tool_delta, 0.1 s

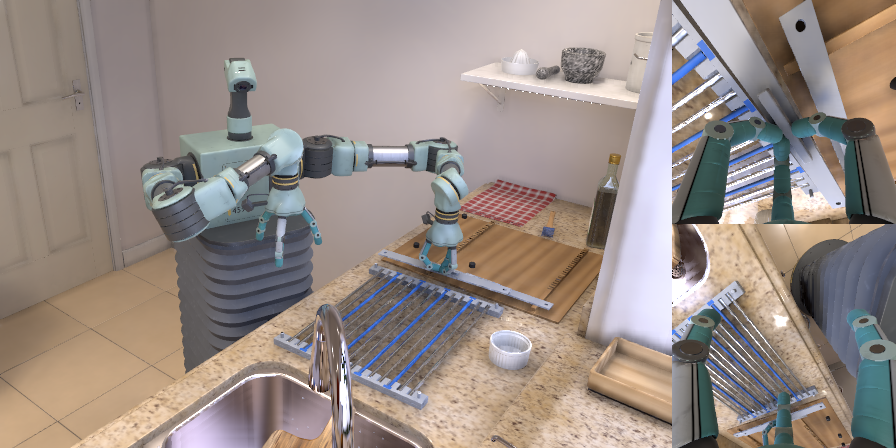R -101 686 1357, 0 100 0, 11 0 99, 142, tips 0 -82 147, 71 41 147, -71 41 147. L 300 830 1510, 0 100 0, 57 0 82, 8, tips 0 17 133, 8 -6 130, -5 -6 131. Base. Camera 1128, 1 42 91, 100 -2 0

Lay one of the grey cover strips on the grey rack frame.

R500500500i500500500 L500500499500500499492t500488493i498508496m504512493 B500500500
